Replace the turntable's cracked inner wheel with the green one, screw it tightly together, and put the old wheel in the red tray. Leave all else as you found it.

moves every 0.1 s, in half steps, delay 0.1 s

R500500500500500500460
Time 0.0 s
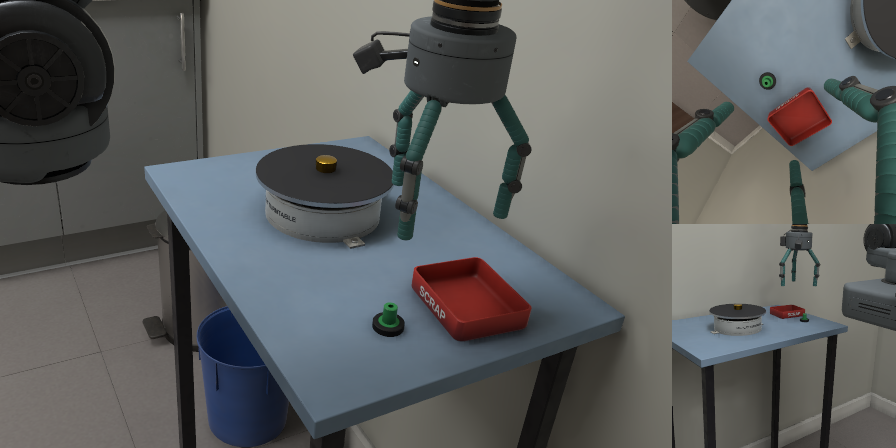C529 R534585412500600500452500588128e490480388

R490496519500526500460
R475490549500566500460
R464486572500592500460
R459488581500602500460
R460490579500606500460
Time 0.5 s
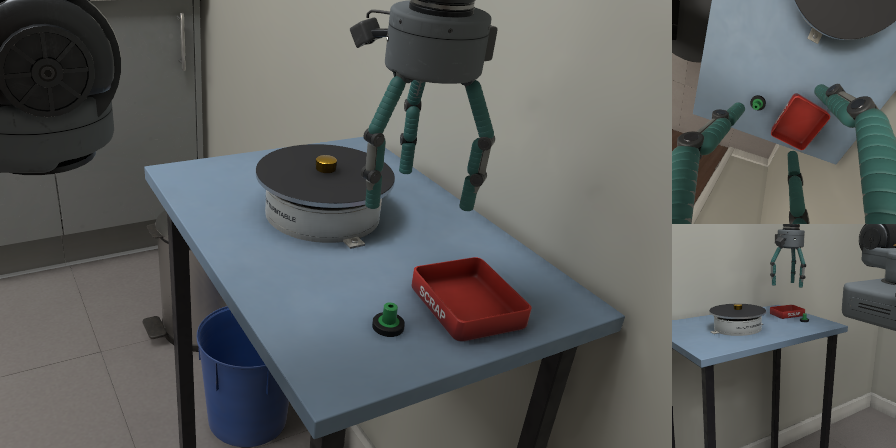C529 R528583424500600500501500600100e486479394

R460492579500606500460
R460492581500606500463
R459494581500606500500
R460498579500606500500
R460500579500606500500
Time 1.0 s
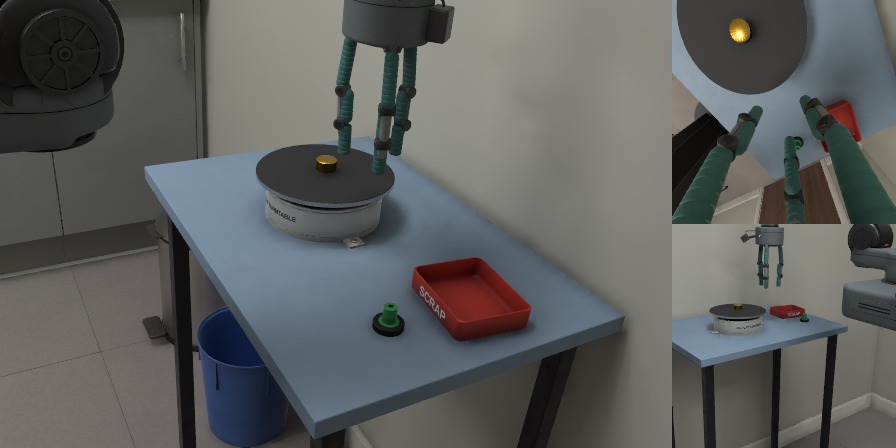C529 R518581443500600500579500562060e479479409

R460502579500608500500
R460504581500608498500
R462506577500604498500
R462508575502600500500
R474506553502572500500
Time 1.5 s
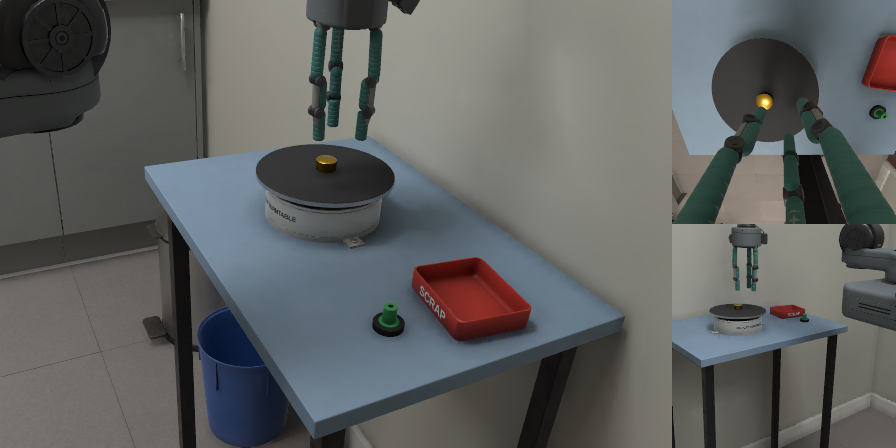C529 R506582466500600499591500459050e472482425

R488502523500532500500
R498500504500508500500
R502500498
R500500500502498500492
R500512502
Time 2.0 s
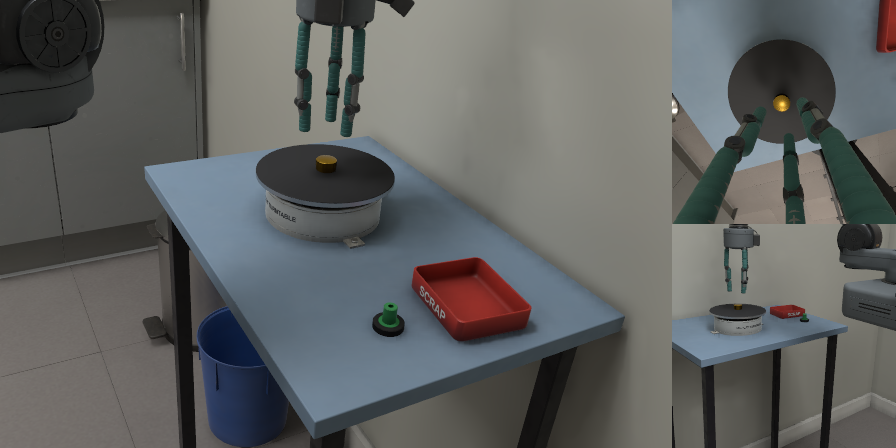C529 R504583471500600500579500439050e470484430

R502530502
R504544504
R507548505
R504542504
R500532502
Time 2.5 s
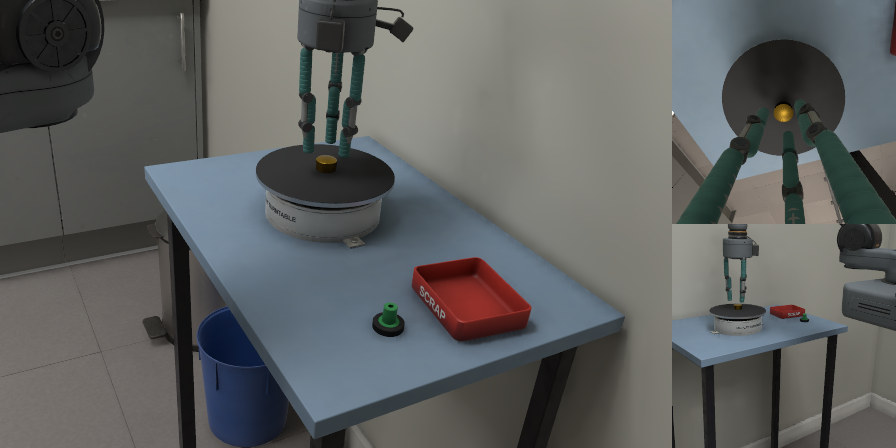C529 R504592472500600500580500439042e472487432

R500526500
R500524500
R500516500
hold
R500500500
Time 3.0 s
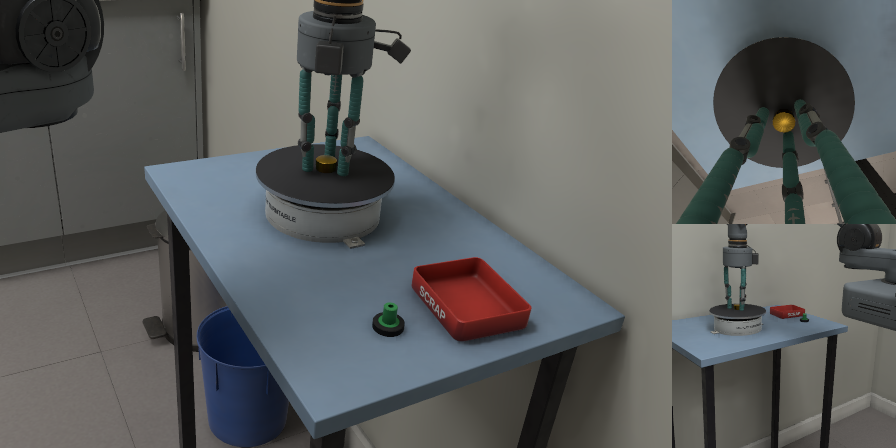C529 R504598472500600500580500439042e474490434

R500500500500500500476
hold
hold
hold
hold
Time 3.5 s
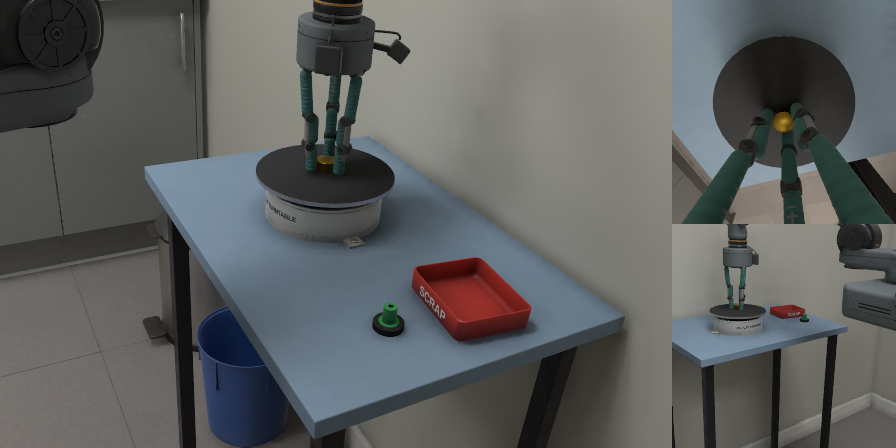C529 R504599472500600500579500439029e474490434

hold
hold
hold
R502500500500450500500
R502498500500400500500
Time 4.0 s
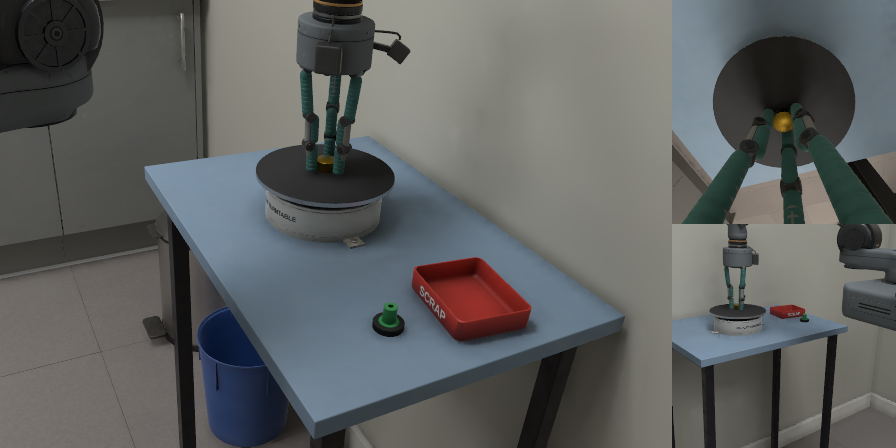C529 R504599472500600500582500443028e474491434

R502498500500380498500
R502498500502380498500
R502498500502378500500
R502498500500380500500
R502498500500380498500
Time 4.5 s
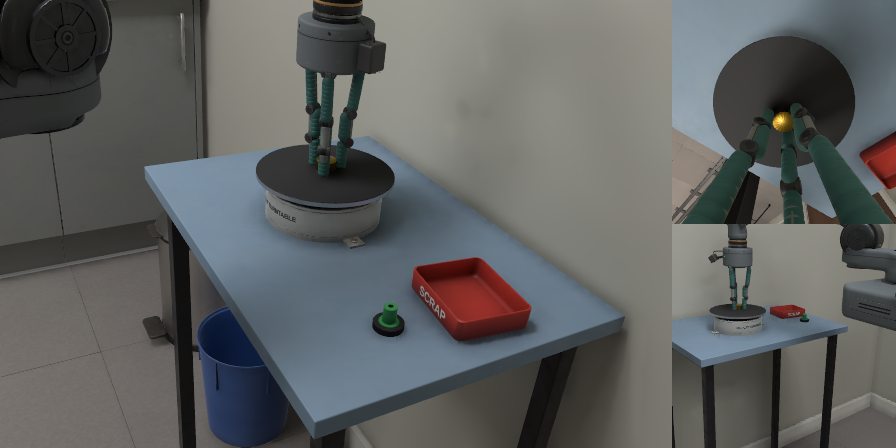C529 R504599472500600500588500547028e475491433

R502498500502380500500
R502498500500378500500
R502498500500378498500e505506489
R502498500500380498500
R502498500500380500500
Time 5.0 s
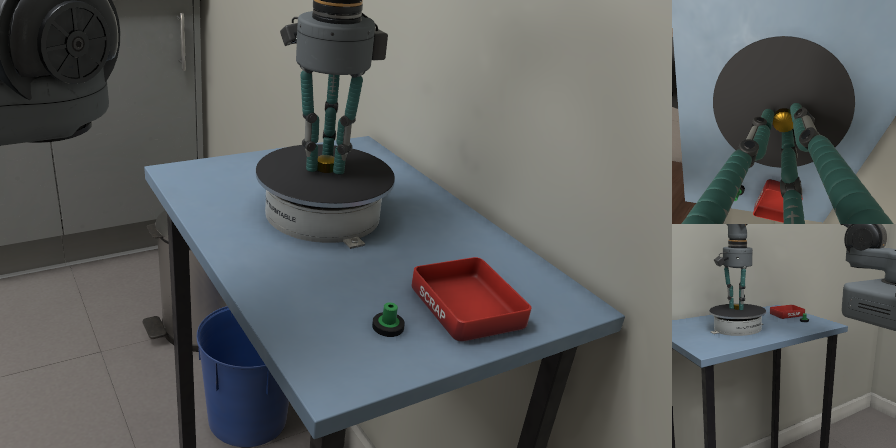C529 R504598472500600500507500600028e476492431

R502498500500380500500
R502498500502380498500
R502498500502380498500
R502498500500380498500
R500498500500380500500
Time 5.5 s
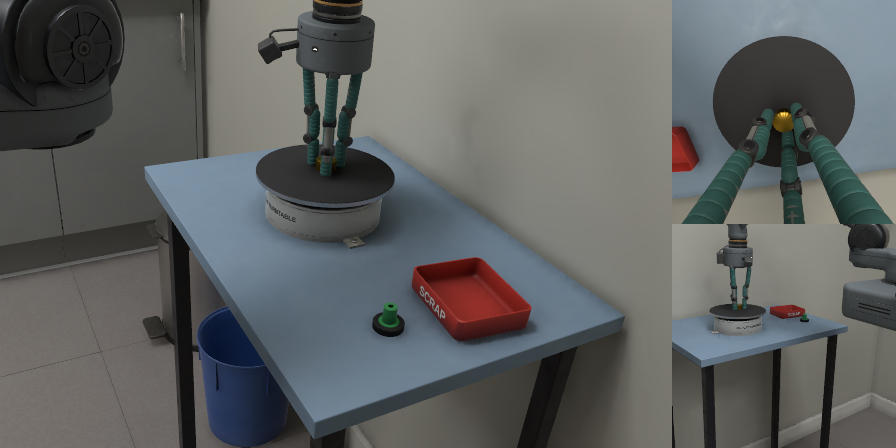C529 R504598472500600500408500540028e477493430

R500498500500380500500
R500498500500378498500
R500498500500380498500
R500498500500380498500
R500498500500380498500
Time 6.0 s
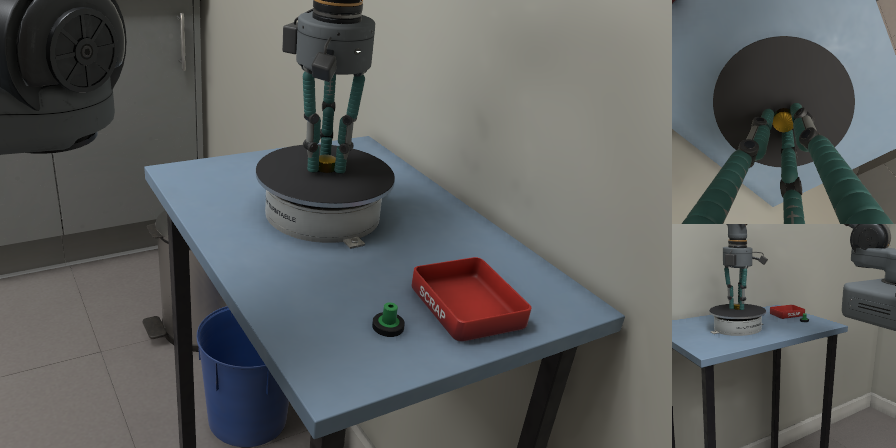C529 R504598472500600500424500435028e477494429

R500498500500380498500
R500498500502380500500
R500498500502380500500
R500498500502388498500
R500498500500430498500
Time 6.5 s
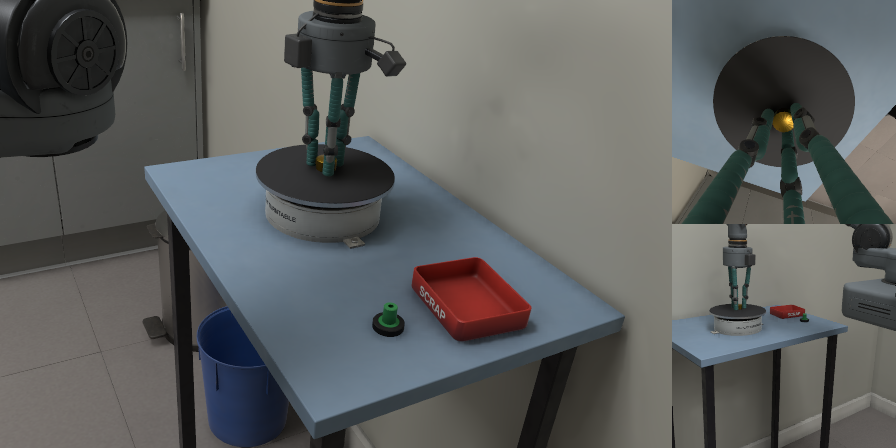C529 R504598472500600500525500403028e478495428

R500498500500474500500
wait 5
R500496500
hold
hold
R500496500500500500510
hold
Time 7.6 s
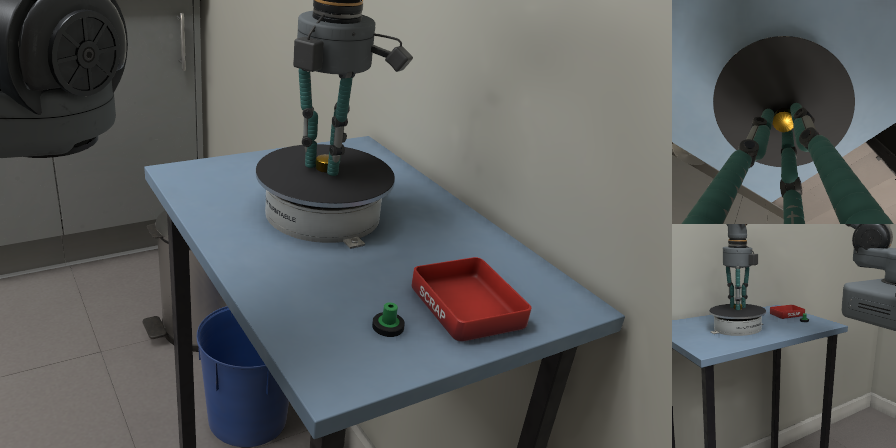C529 R504598472500600500545500410028e478495428

hold
hold
R500502500500526500500
R500502500500574500500
R500500500500608500500
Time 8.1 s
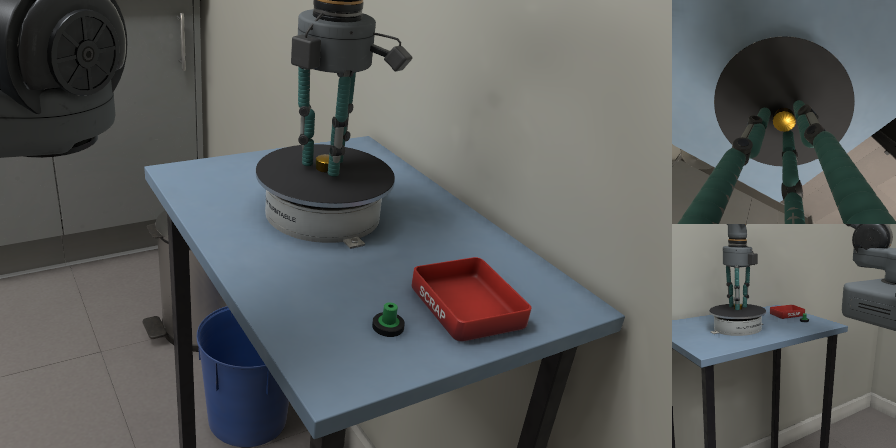C529 R504598472500600500531500405038e478495428

R498500500500618500500
R498500500500620500500
R500500500500622500500
R500500500500620500500
R500500500500620500500
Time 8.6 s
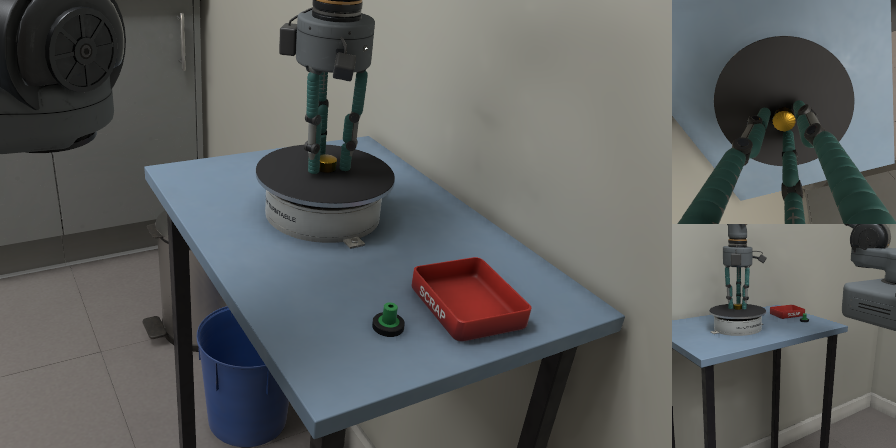C529 R504598472500600500429500430038e477494429

R500500500500620500500e500500498
R500500500500620500500
R500500498500620502500
R500500500502620502500
R500500500500620500500
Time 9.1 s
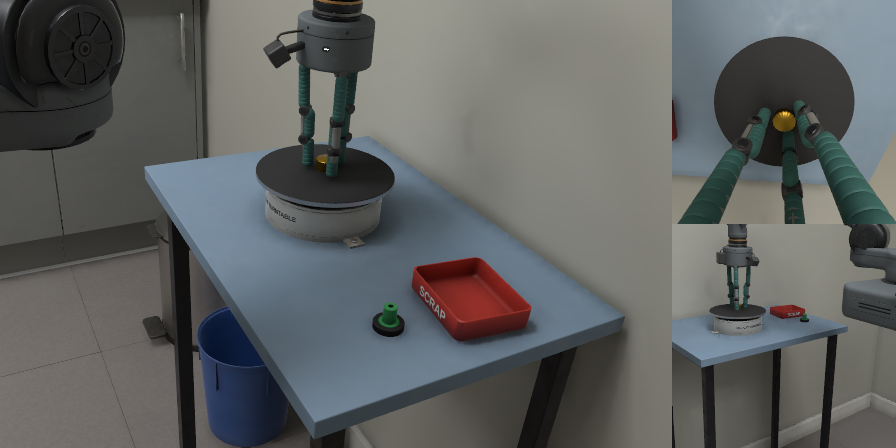C529 R504598472500600500403500523038e477493429

R500500500500620500500
R500500500500620500500
R500500500500620500500
R500500500500620500500
R500500500500620500500
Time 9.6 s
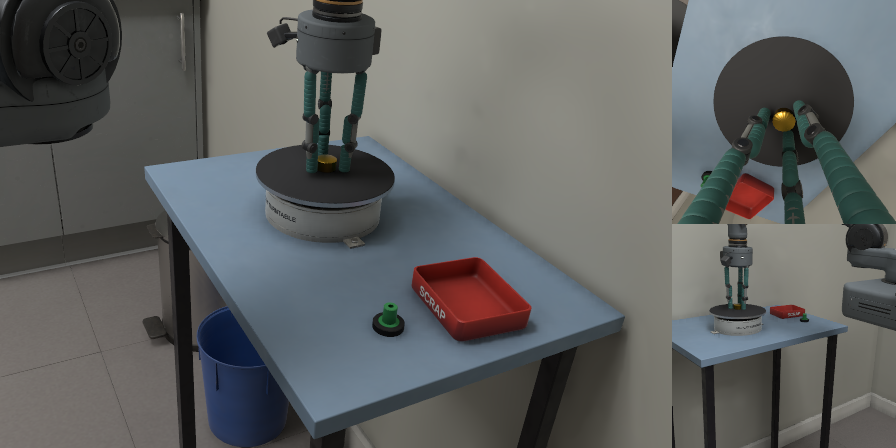C529 R504598472500600500479500598038e476492430

R498500500500620500500
R500500500500620500500
R500500500500620500500
R500500500500620500500
R500498500500594500484
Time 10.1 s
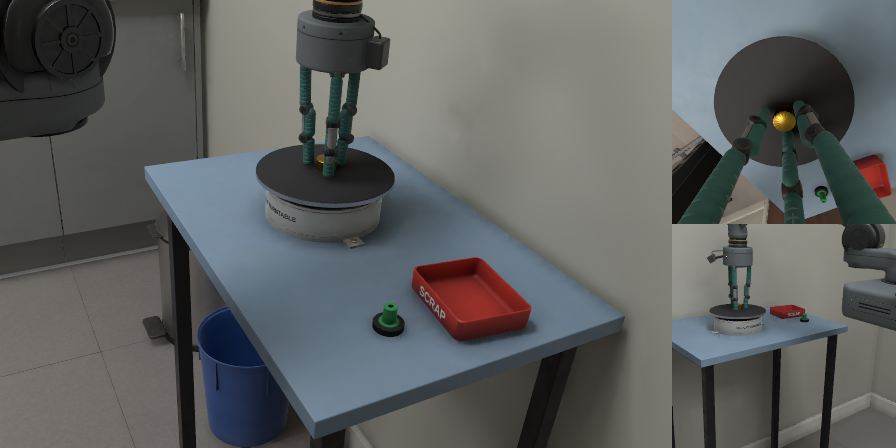C529 R504598472500600500585500553038e475491432

R500498500500546500500
hold
hold
hold
hold
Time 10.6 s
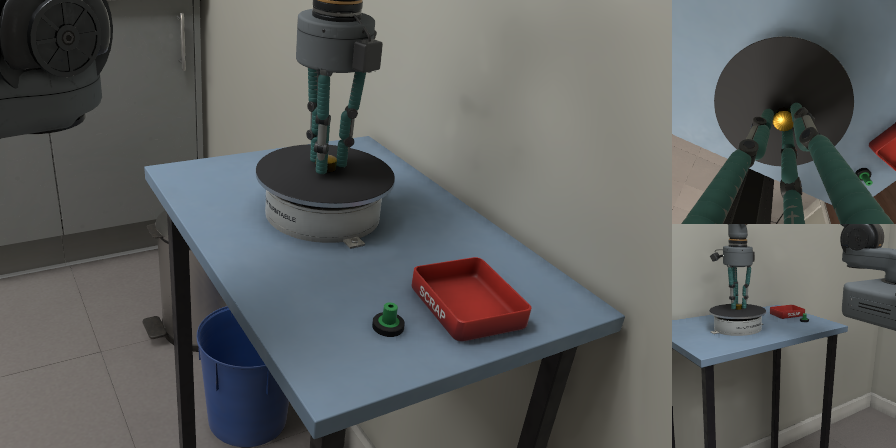C529 R504598472500600500597500523029e475490433

R500502500500474500492
R500502500500426500500
R500502500500392500500
R500500500500380498500
R500500500500380498500
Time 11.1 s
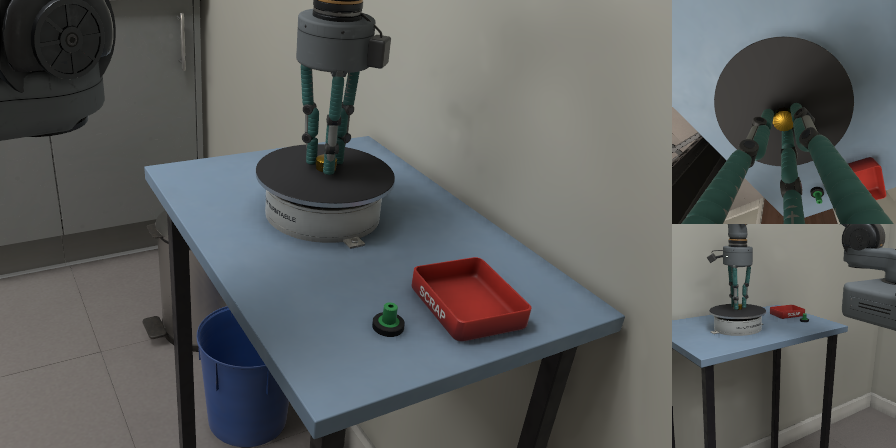C529 R504598472500600500569500573028e475491432

R500500500500380500500
R500500500500380500500
R500500500500378498500
R500500500500380498500
R500500500500380500500
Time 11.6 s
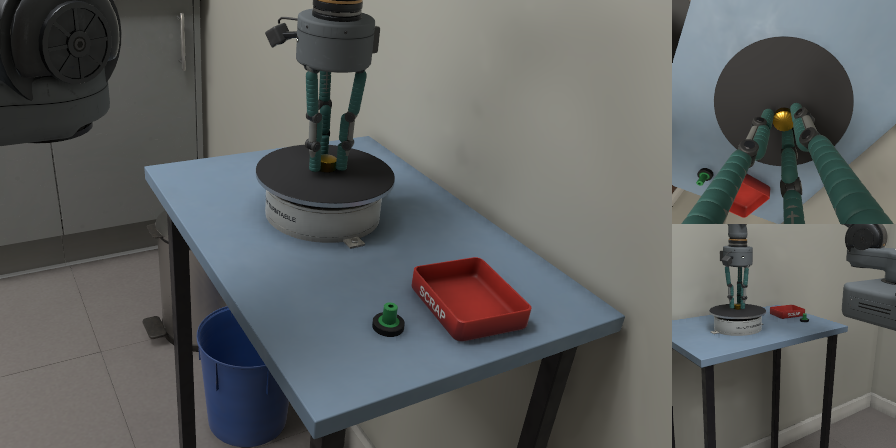C529 R504598472500600500474500597028e476492431

R500500500500380500500
R500500500500380498500
R500500500500378498500
R500500500500380500500
R500500500500380500500
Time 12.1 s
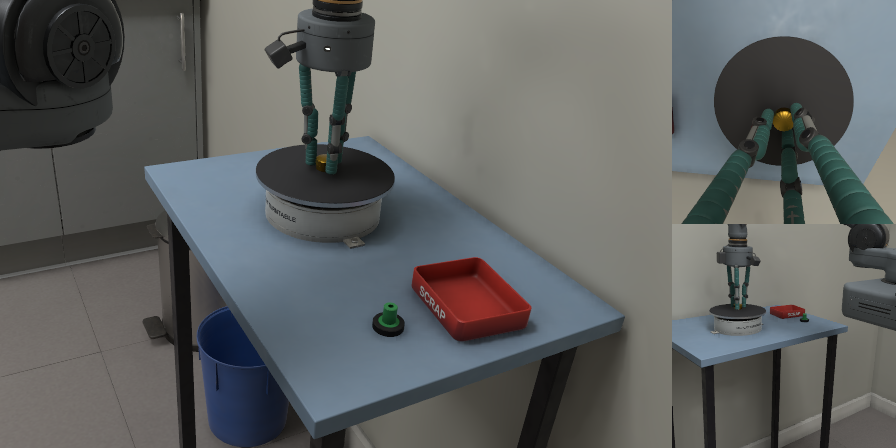C529 R504598472500600500400500508028e477492429

R500500500500380498500
R500500500500380498500
R500500500500380500500
R500500500500378500500
R500500500500378498500
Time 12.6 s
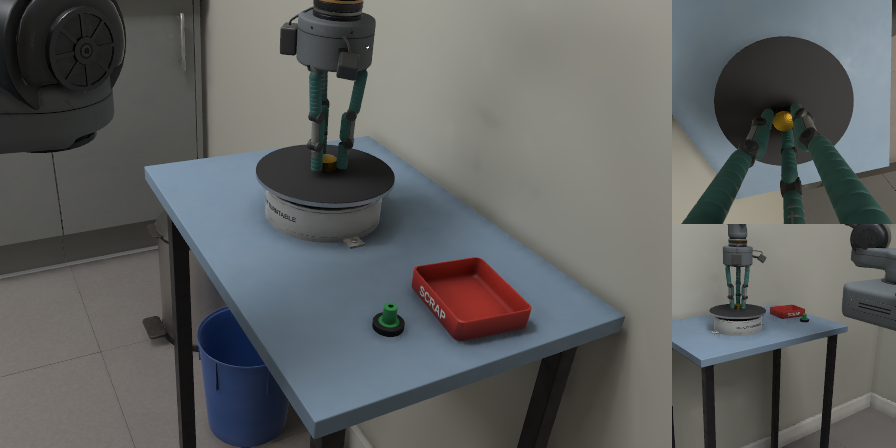C529 R504598472500600500450500414028e477494429

R500500500500380498500
R500500500500380498500
R500500500500406498500
R500500500500454500500
hold
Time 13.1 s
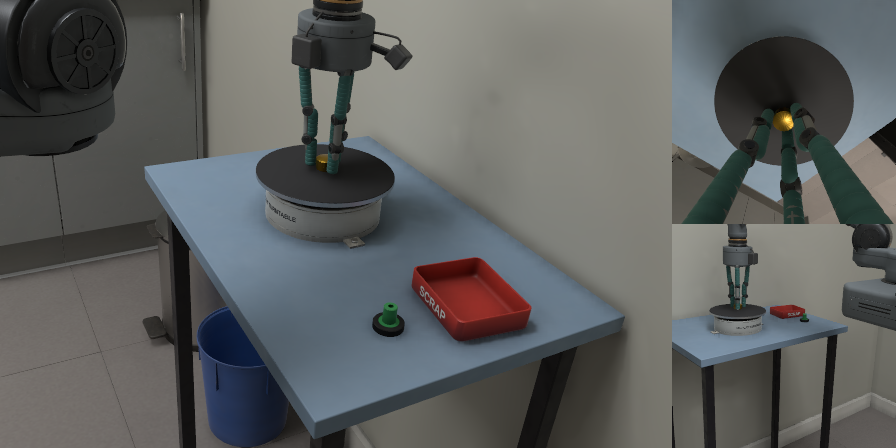C529 R504598472500600500544500410028e477494428

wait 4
R500502500
hold
hold
R500502500500500500510
hold
hold
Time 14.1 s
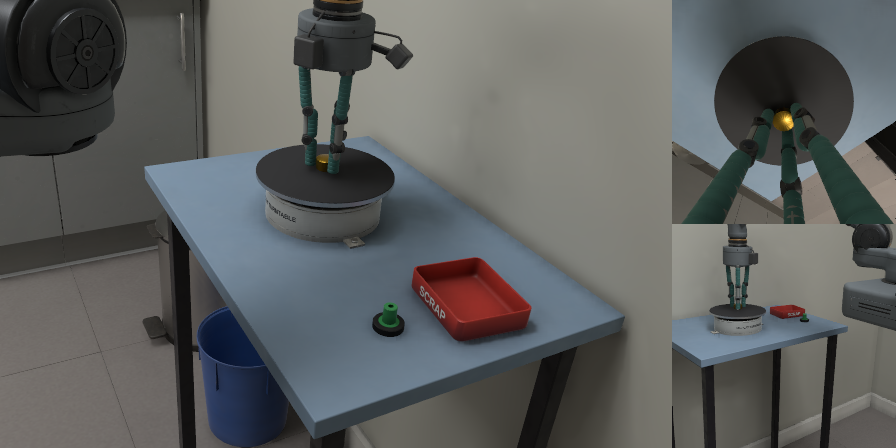C529 R504598472500600500545500411030e478494428

hold
hold
hold
R500500500500526500500
R500500500500574500500e500502496
R500500500500608500500
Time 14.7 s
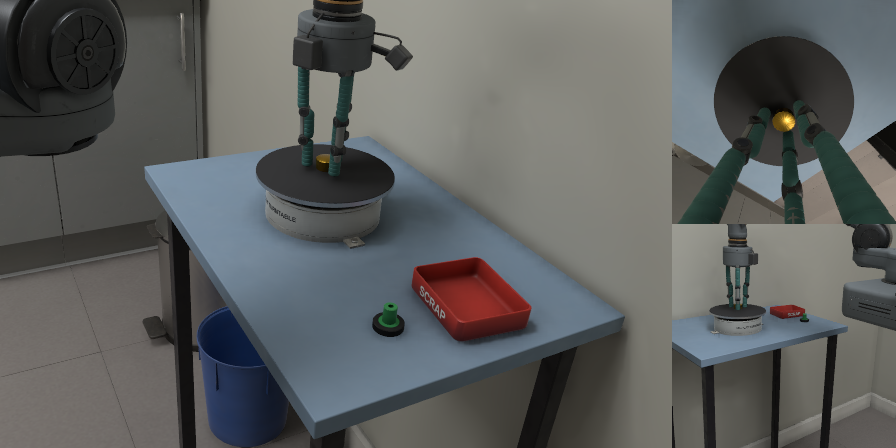C529 R504598472500600500538500408039e478494428

R500500500500620500500
R500500500500622500500
R498500500500620500500
R500500500500620500500
R500502500500620500500
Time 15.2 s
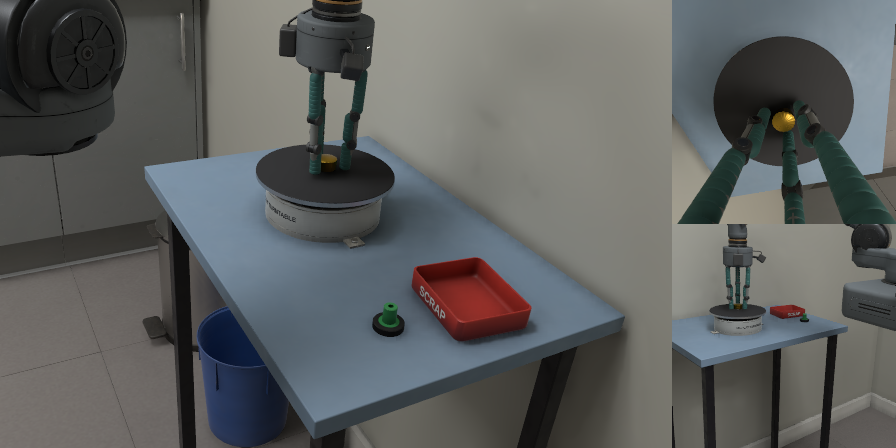C529 R504598472500600500437500422038e477494428

R500502500500620500500
R500500500500620500500
R500500500500620500500
R500500500502620500500
R500500500502620500500
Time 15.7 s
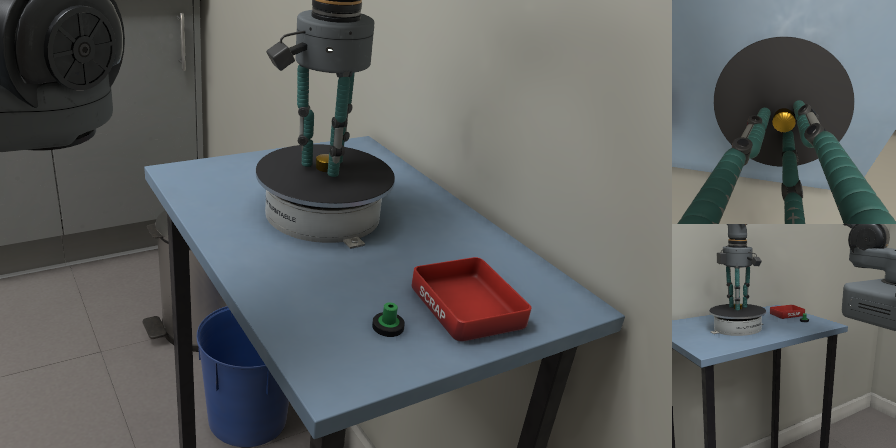C529 R504598472500600500403500523039e477493430

R500500500500620500500
R500500500500620502500
R500500500500620502500
R500500500500620500500
R500500500500620500500e500500502
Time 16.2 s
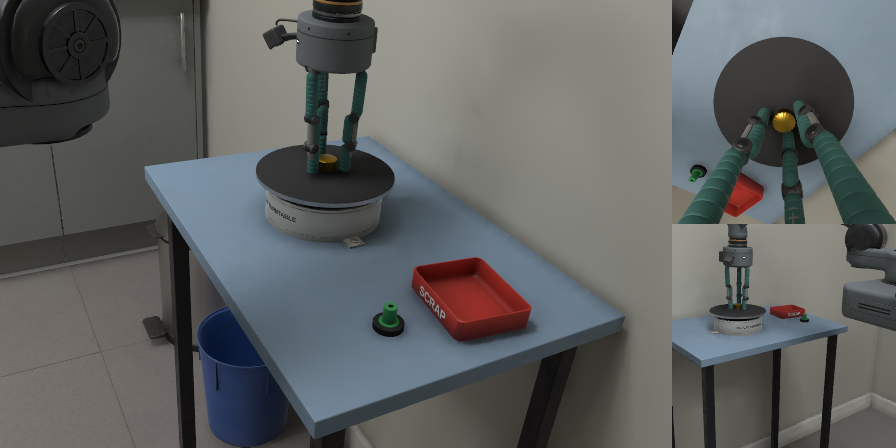C529 R504598472500600500479500598038e476492431

R500500500500620500500
R502500500500620500500
R500500502500620500500
R498500502500620500500
R498500500500594500483
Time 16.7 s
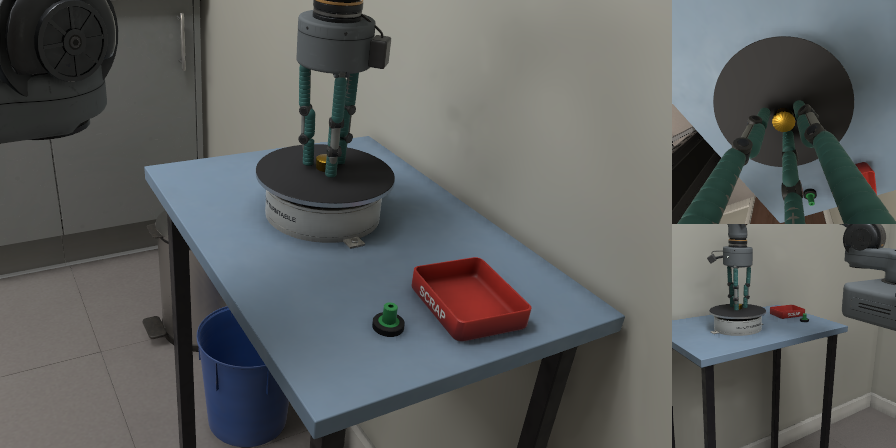C529 R504598472500600500579500562038e476491432

R500500498500546500500
hold
hold
hold
hold
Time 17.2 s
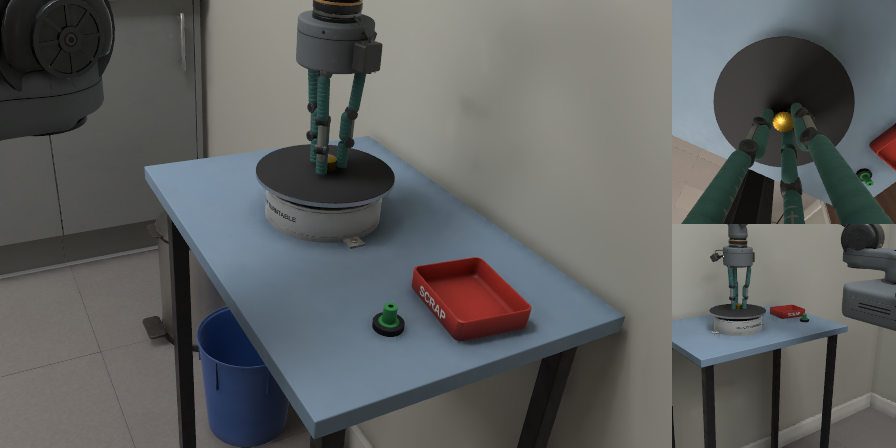C529 R504598472500600501597500523029e475491432

R500500500500474500492
R500500500500426500500
R500500500500392500500
R498500500500380498500
R498500500500380498500
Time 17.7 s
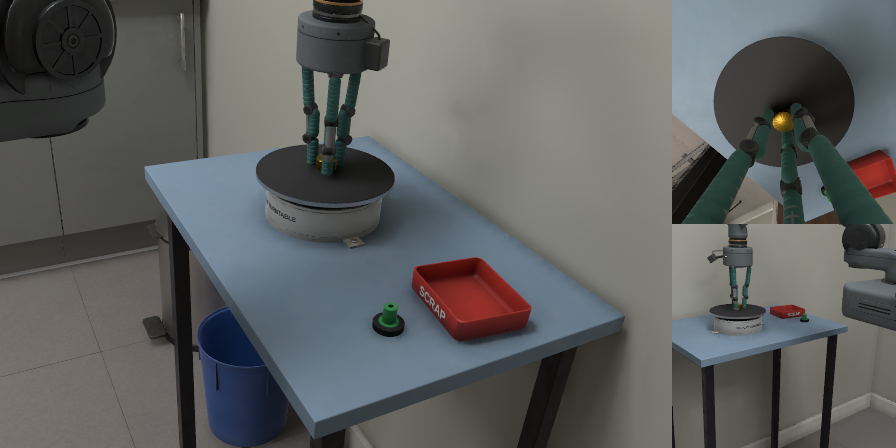C529 R504598472500600500583500556028e475491432

R500500500500380500500
R500500500500380500500
R500500500500380498500
R500500500500380500500
R500500500500380500500
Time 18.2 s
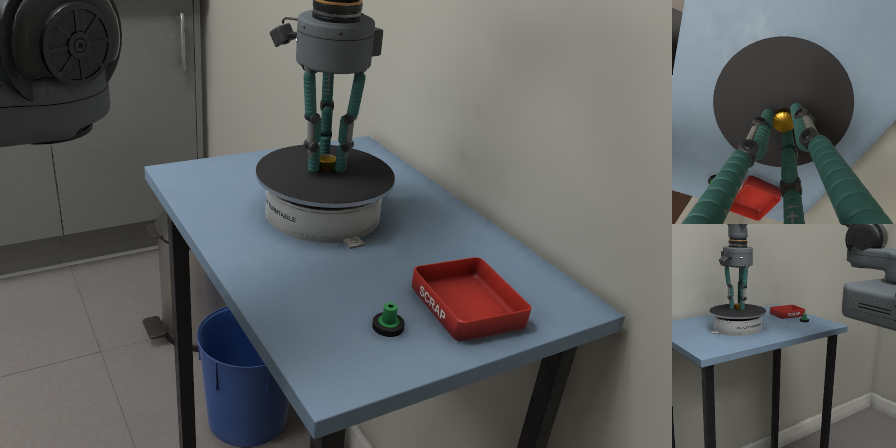C529 R504598472500600501474499597028e476492430

R500500500500380498500
R500500500500380498500
R500500500500378498500
R500500500500378498500
R500500500500380498500
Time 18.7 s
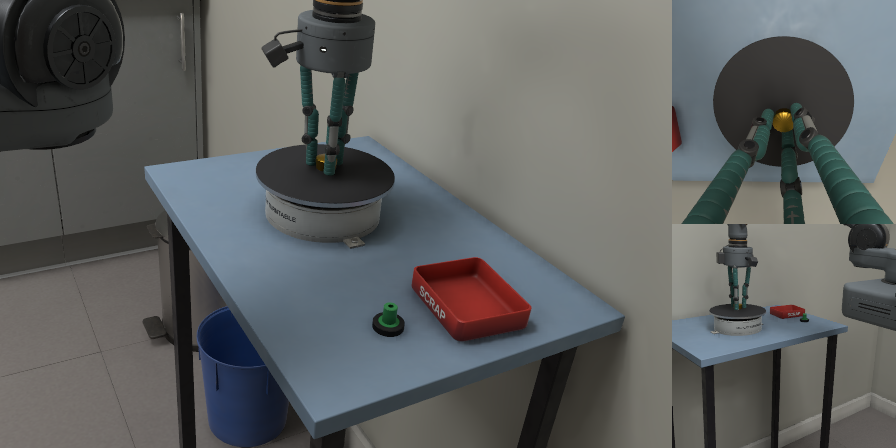C529 R504598472500600500402500519028e477493429

R500500500500380498500
R500500500500380498500
R500500500500380498500
R500498500500380498500
R500498500500380498500
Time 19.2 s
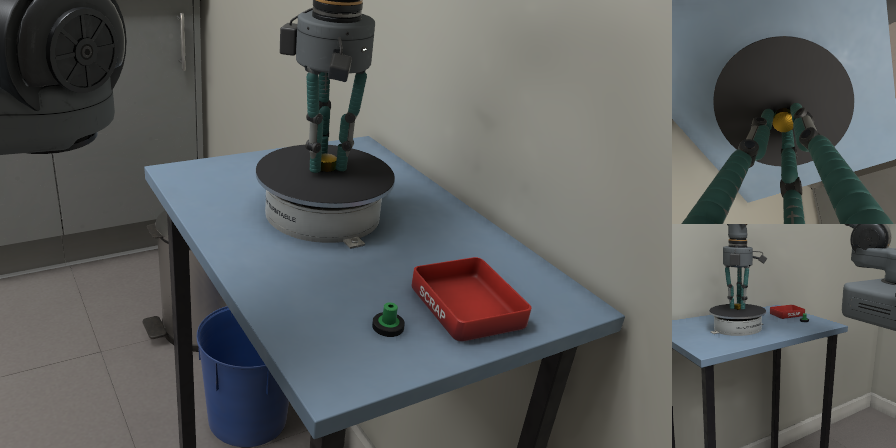C529 R504598472500600500441500420028e477494428

R500498500500380498500
R500498500500380498500
R500498500500406498500
R500498500500454500500
R500498500500488500500
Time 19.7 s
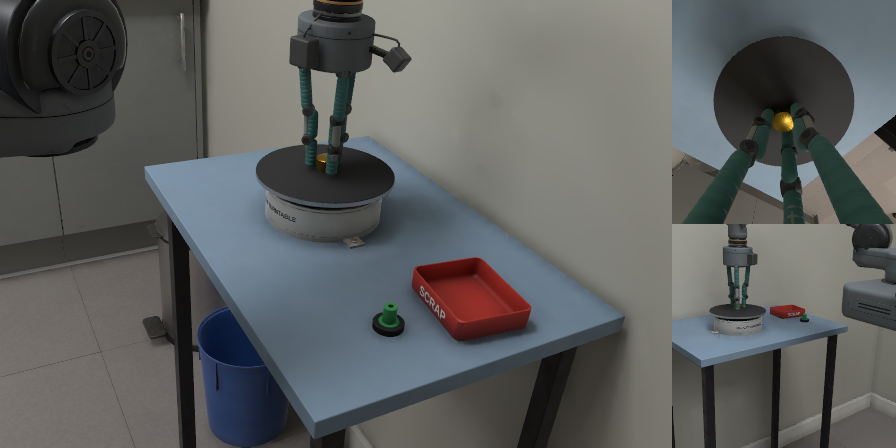C529 R504598472500600500540500408028e477495428

hold
hold
R500498500500500500510
hold
hold
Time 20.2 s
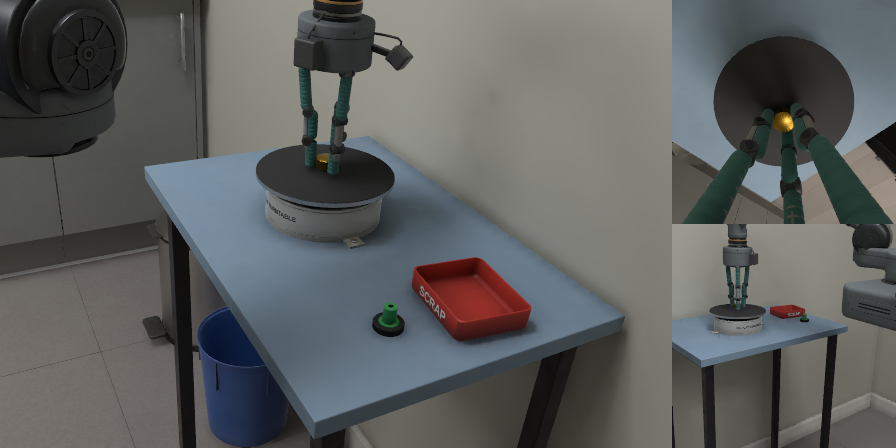C529 R504598472500600500545500411028e478495428

hold
R500502500
hold
R498500500500528500500
R500500500500574500500
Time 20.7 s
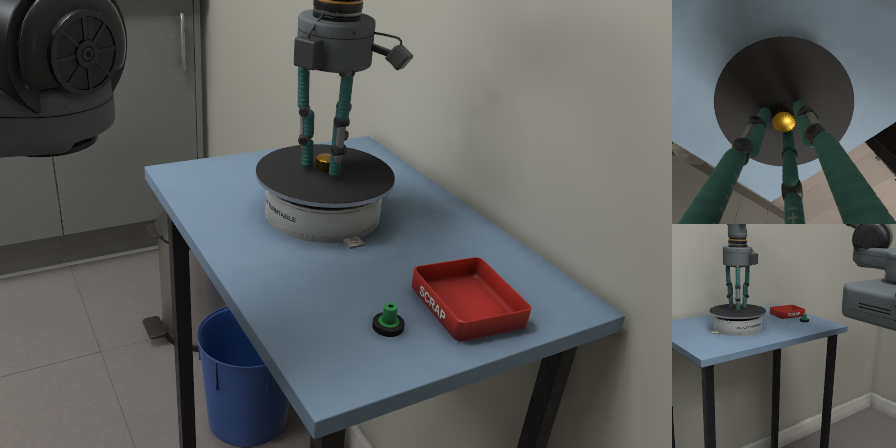C529 R504598472500600500545500411038e478495428

R500500500500608500500
R500500500500620500500e500500498
R500500500500620500500
R500500500500620500500
R498500500500620500500
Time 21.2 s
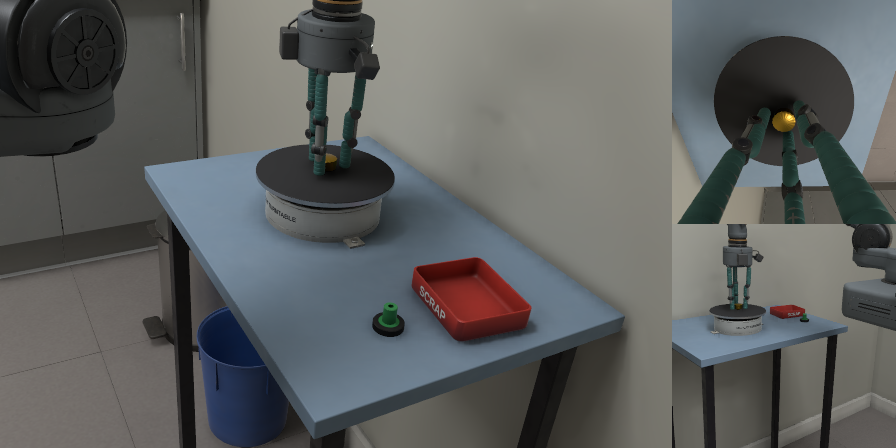C529 R504598472500600500466500406038e477494428

R500500500500620500500
R500500500500620500500
R500500500500620500500
R500500500500620500500
R500500500502620500500
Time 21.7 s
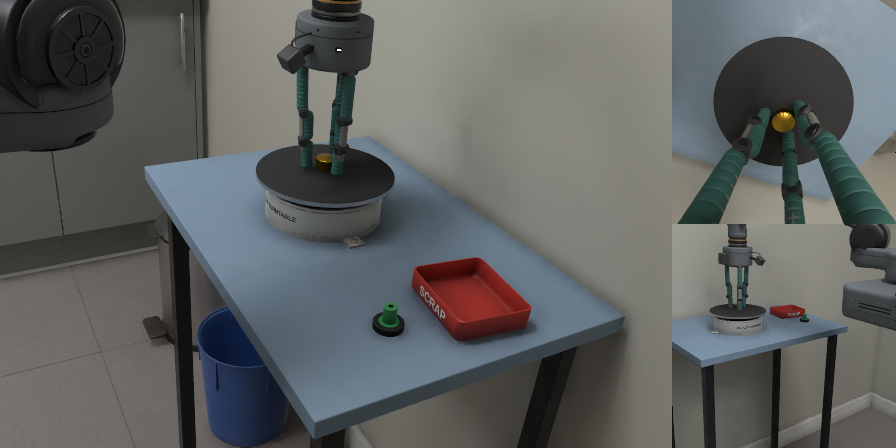C529 R504598472500600500400500500038e477493429

R500500500502620500500
R500500500500620500500
R500500500500620502500
R500500500500620502500
R500500500500620500500
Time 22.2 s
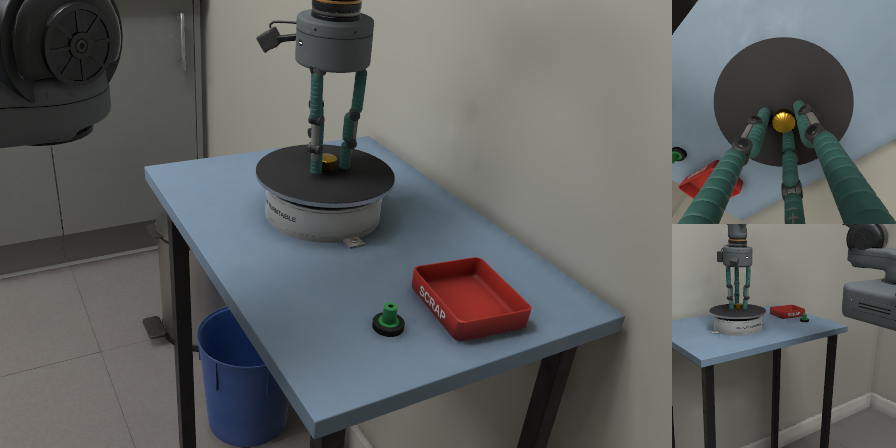C529 R504598472500600500457500590038e476492430

R500500500500620500500
R500500500500620500500
R500500500500620500500e498498500
R500500500500620500500
R500500500500620500500
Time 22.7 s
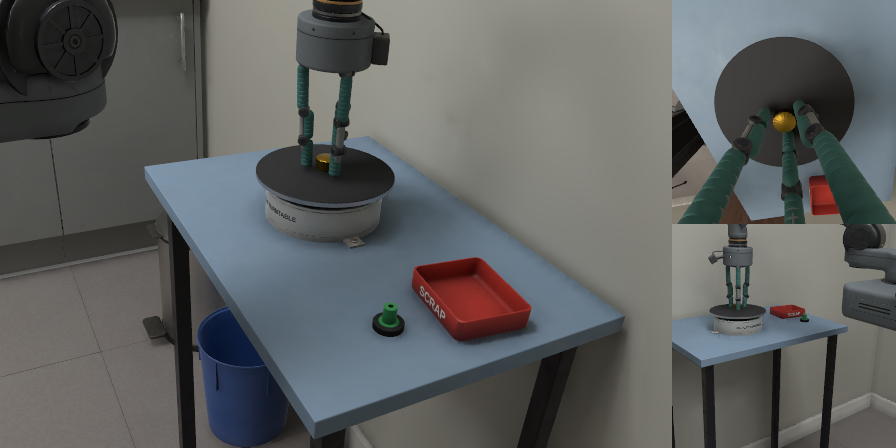C529 R504598472500600500563500578038e476491431

R500500500500594500483
R500500500500546500500
R500500500500512500500
hold
hold
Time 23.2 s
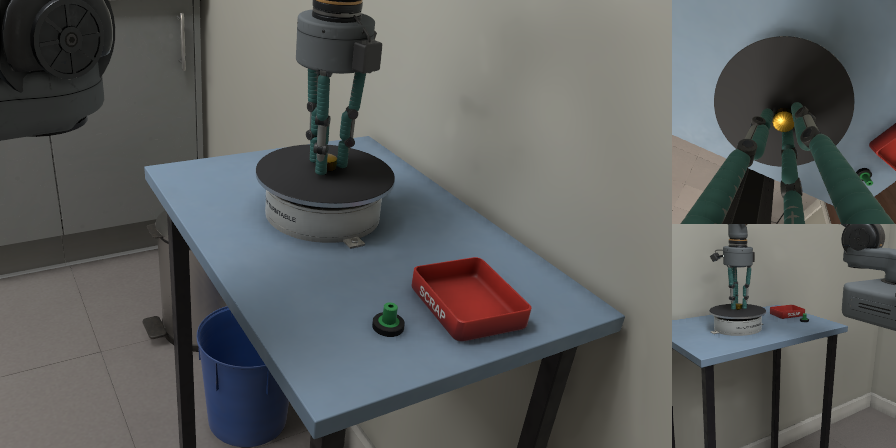C529 R504598472500600501597500523031e475491432

hold
R500500500500472500492
R500500500500426500500
R500500500500392498500
R500500500500382498500
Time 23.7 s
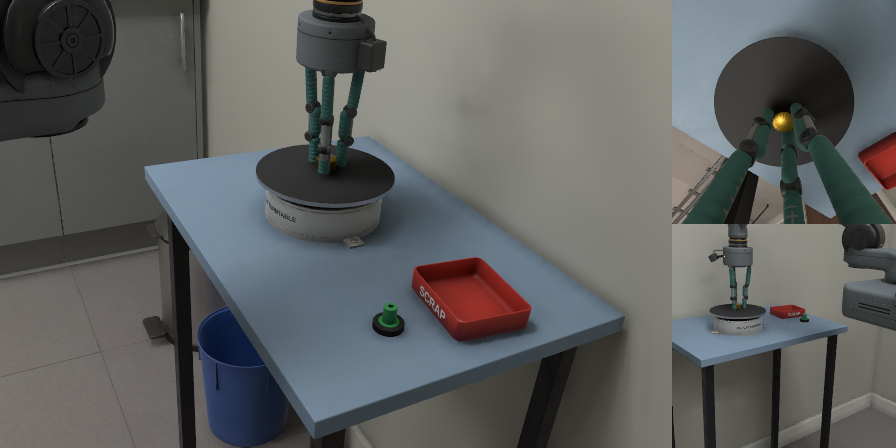C529 R504598472500600500588500547028e475491432

R500500500500380498500
R500500500500380500500
R500500500500378500500
R500500500500380498500
R500498500500380498500
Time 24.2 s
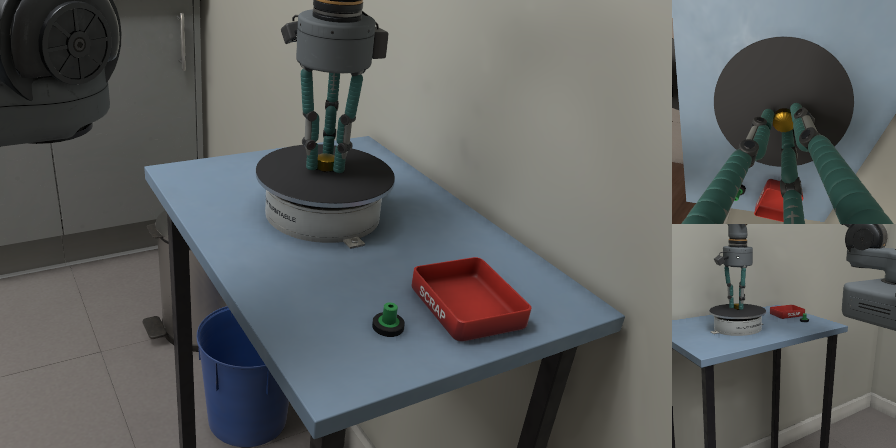C529 R504598472500600501496499600028e476492430

R500498500500380498500
R500498500500380498500
R500498500500380500500
R500498500500380500500
R500498500500380498500
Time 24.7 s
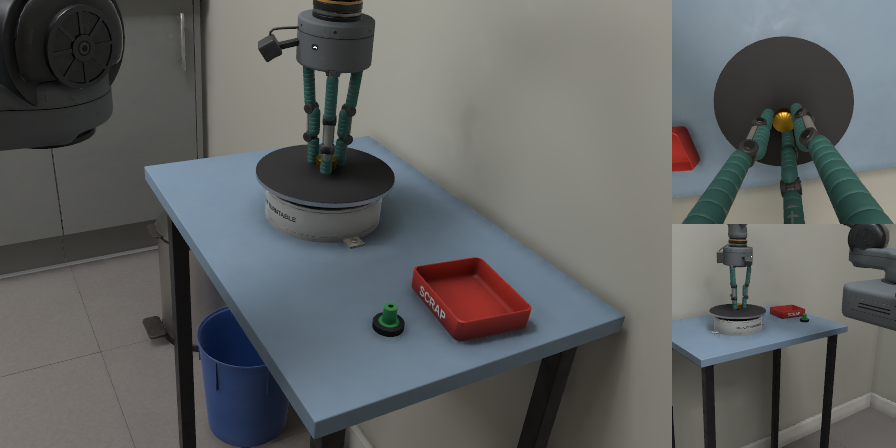C529 R504598472500600500409500540028e477493429

R500498500500380498500
R500498500500378498500
R500498500500378500500
R500498500500380500500
R498498500500380498500
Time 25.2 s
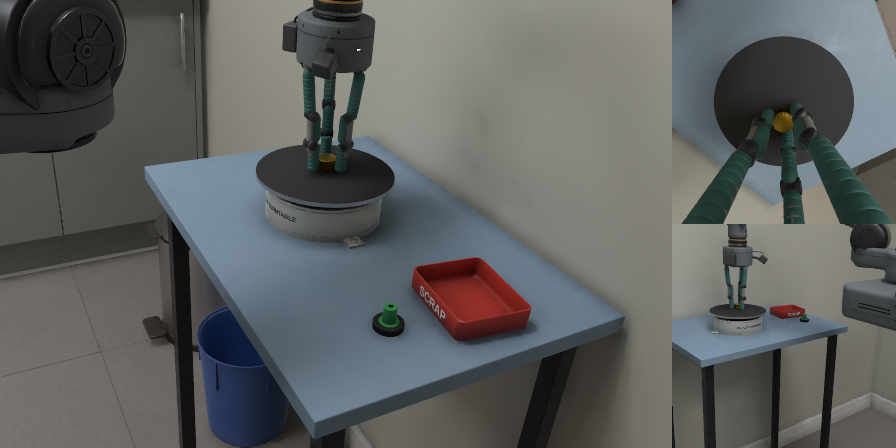C529 R504598472500600500424500435028e477494429

R498498500500380498500
R500498500500380500500
R500498500500380500500
R500498500502406500500
R498498500502454500500
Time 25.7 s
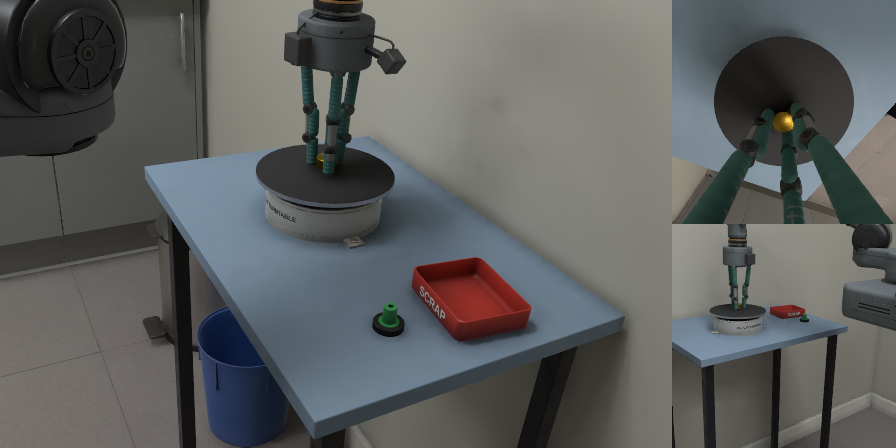C529 R504598472500600500526500403028e477494428

hold
R498498500500500500500
R500498500500500500500
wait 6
R498496500500500500510
hold
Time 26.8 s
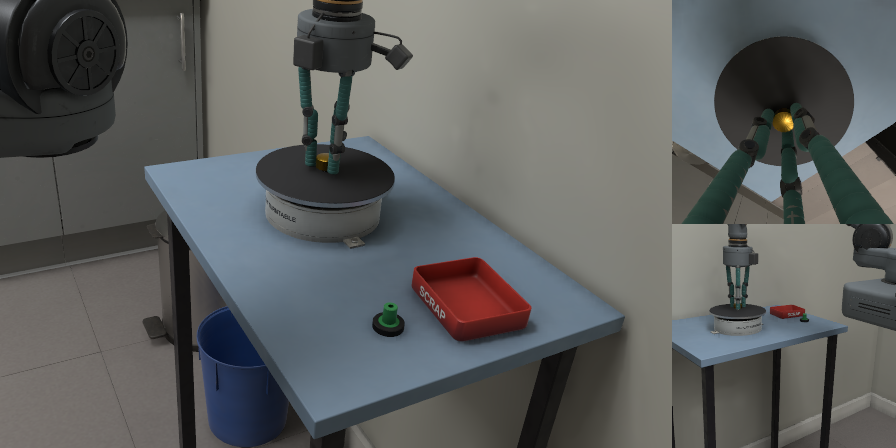C529 R504598472500600500545500411028e477494428

hold
R500500500
hold
hold
R500500498500528500500
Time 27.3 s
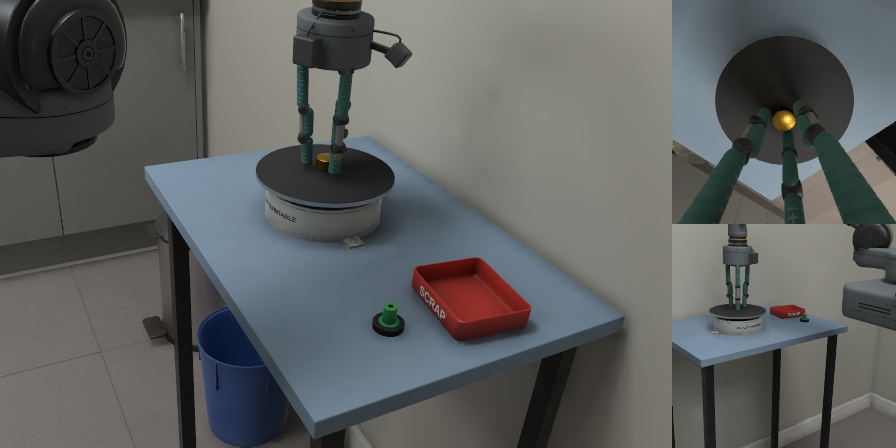C529 R504597472500600500545500411038e477494428

R500500498500574500500
R500500500500608500500
R500500502500618500500
R500500502500620500500e500502498
R500500500500620500500
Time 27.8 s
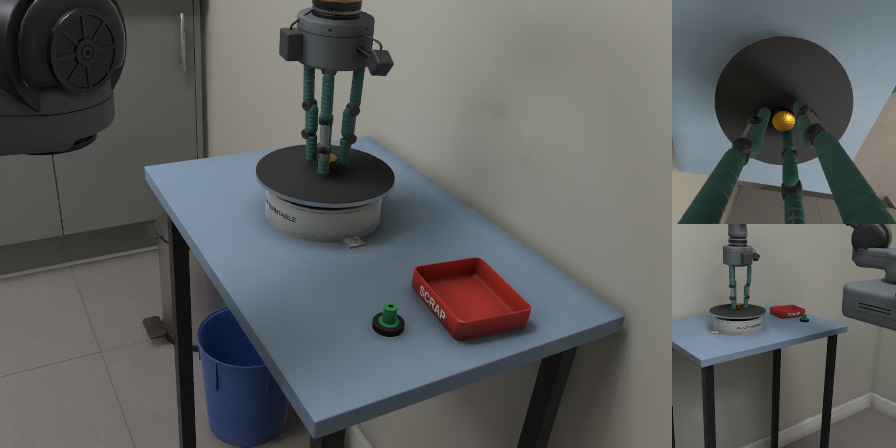C529 R504597472500600500477500403038e477494428

R500500498500620502500
R500500500500620502500
R500500502500622500500
R500500500500622500500
R500500498500620500500
